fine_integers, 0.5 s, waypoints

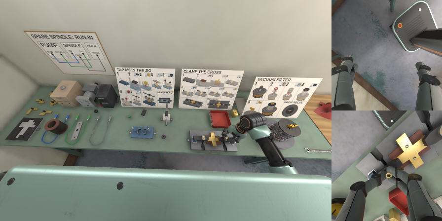R 356 -373 940, 0 -1 -100, 61 80 0, 1, tips 0 -9 145, 12 8 146, -12 9 147. L 108 330 832, 0 0 -100, -64 -77 0, 126, tips 0 75 145, 12 -74 147, -12 -74 147. Base. Camera 120 2 1609, 54 2 -84, 3 -100 0
35569,-37337,93984,10030,29720,-63,55,0,-896,14530,1152,797,14624,-1152,941,14663,10807,32994,83231,29519,-10736,-5,12610,0,7512,14546,1152,-7407,14654,-1151,-7407,14654,0,0,0

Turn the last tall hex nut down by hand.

35416,-37081,94008,23757,20446,-23,0,0,7,14114,1151,167,14346,-1152,198,14332,10813,32998,83228,29528,-10741,-12,12610,0,7516,14543,1152,-7410,14652,-1152,-7410,14652,0,-18,0
